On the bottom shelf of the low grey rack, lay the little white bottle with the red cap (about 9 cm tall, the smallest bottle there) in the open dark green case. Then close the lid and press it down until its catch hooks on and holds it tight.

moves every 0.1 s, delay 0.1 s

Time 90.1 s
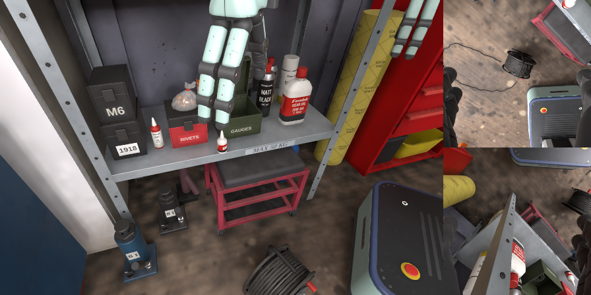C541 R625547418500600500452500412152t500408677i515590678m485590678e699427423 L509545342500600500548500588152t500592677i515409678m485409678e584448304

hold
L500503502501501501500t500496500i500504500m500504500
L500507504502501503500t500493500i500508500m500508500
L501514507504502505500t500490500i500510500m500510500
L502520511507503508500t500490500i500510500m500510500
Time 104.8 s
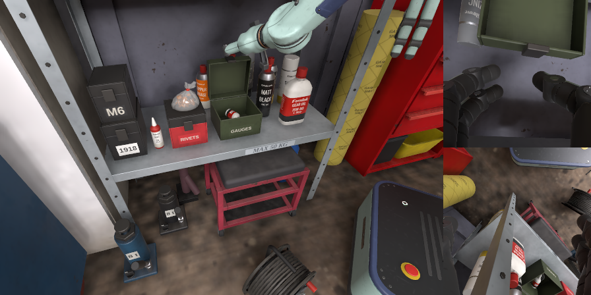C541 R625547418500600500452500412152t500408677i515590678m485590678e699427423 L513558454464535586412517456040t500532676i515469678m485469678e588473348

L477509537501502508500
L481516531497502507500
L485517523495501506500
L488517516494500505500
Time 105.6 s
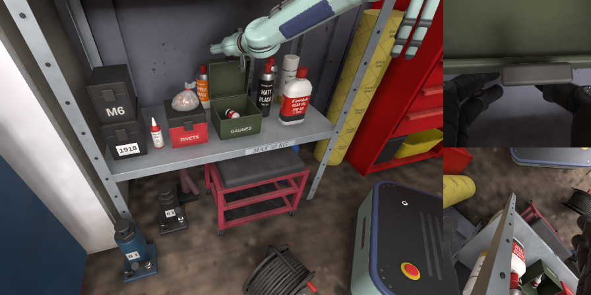C541 R625547418500600500452500412152t500408677i515590678m485590678e699427423 L502568473463536586408501460040t500532676i515469678m485469678e585502358

hold
L500500500
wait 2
L503500494
L505500488
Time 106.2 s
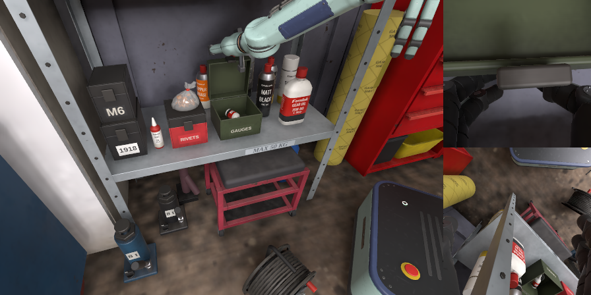C541 R625547418500600500452500412152t500408677i515590678m485590678e698427423 L502568473463536586408500460040t500532676i515469678m485469678e585502359

L507497482
L508497478
L508496475499500499500
L509498473498500499500
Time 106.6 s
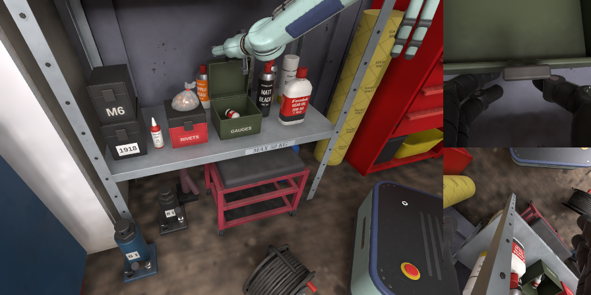C541 R625547418500600500452500412152t500408677i515590678m485590678e698427423 L504567466463536586408500460040t500532676i515469678m485469678e585494357

L510500471496500498500
L511503470493500497500e506474492
L510506471492500496500e506477492
L510509472491500496500e503481492
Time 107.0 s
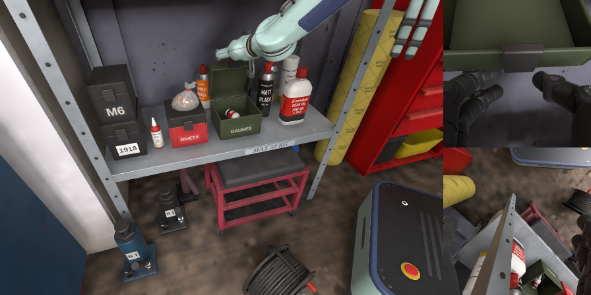C541 R625547418500600500452500412152t500408677i515590678m485590678e699427423 L508567454463541583409500459040t500532676i515469678m485469678e587482353

L509512473491500496500e502484492
L509514474491501496500i500500501e501488493
L508516476491500495500
L508518477491500495500
